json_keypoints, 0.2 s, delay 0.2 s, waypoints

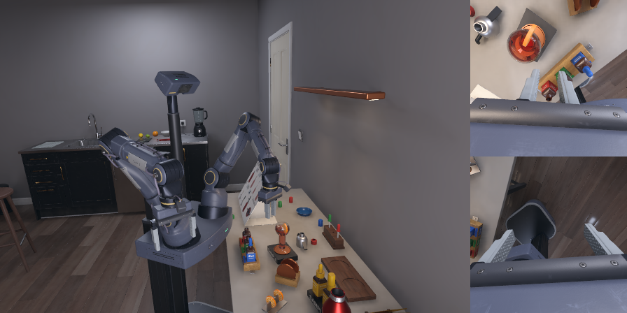R 240 -410 328, 0 0 -100, -50 -87 0, 110. L 402 59 222, 1 0 -100, -37 -93 0, 29. Base. Camera 759 -1059 808, -41 88 -26, 91 41 -4
{"right": {"points": [239.5, -410.8, 448.3, 272.0, -354.2, 328.4, 207.0, -466.7, 328.1]}, "left": {"points": [400.8, 59.2, 342.1, 392.5, 36.4, 222.1, 410.6, 81.6, 222.1]}, "base": [0.0, 0.0, 0.000]}

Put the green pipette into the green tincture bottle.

{"right": {"points": [239.4, -410.6, 448.3, 272.0, -354.1, 328.5, 207.0, -466.7, 328.2]}, "left": {"points": [463.1, 139.8, 344.1, 459.6, 116.4, 223.9, 467.2, 164.5, 224.2]}}
